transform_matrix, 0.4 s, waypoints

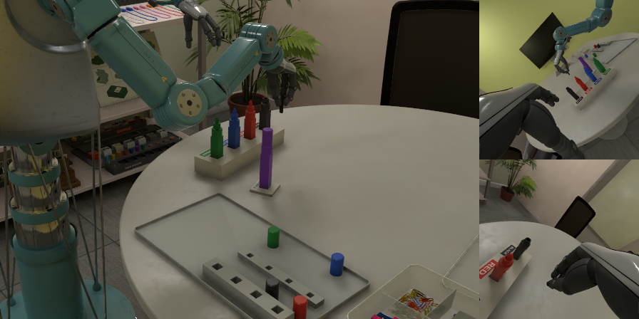R 563 -294 181, 5 1 -100, 99 15 5, 0, tips 15 40 125, 21 55 125, 4 54 125. L 592 103 234, 4 -26 -97, -17 95 -26, 96, tips 15 12 123, 21 -106 124, 4 -106 125. Base. Camera -444 -1375 747, 56 69 -45, 78 -62 2
right matrix: -0.155 0.987 0.046 0.563 0.988 0.154 0.006 -0.294 -0.001 0.046 -0.999 0.181; gripper: 0.000; thumb: 0.015 0.040 0.125; index: 0.021 0.055 0.125; middle: 0.004 0.054 0.125
left matrix: -0.985 -0.165 0.042 0.592 -0.170 0.951 -0.256 0.103 0.003 -0.260 -0.966 0.234; gripper: 0.096; thumb: 0.015 0.012 0.123; index: 0.021 -0.106 0.124; middle: 0.004 -0.106 0.125
base: 0.000 0.000 0.000

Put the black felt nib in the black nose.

right matrix: -0.286 0.956 0.058 0.600 0.958 0.286 0.016 -0.200 -0.001 0.060 -0.998 0.184; thumb: 0.016 0.050 0.121; index: 0.020 0.048 0.123; middle: 0.004 0.052 0.124
left matrix: -0.985 -0.165 0.042 0.592 -0.170 0.951 -0.257 0.103 0.003 -0.260 -0.966 0.234
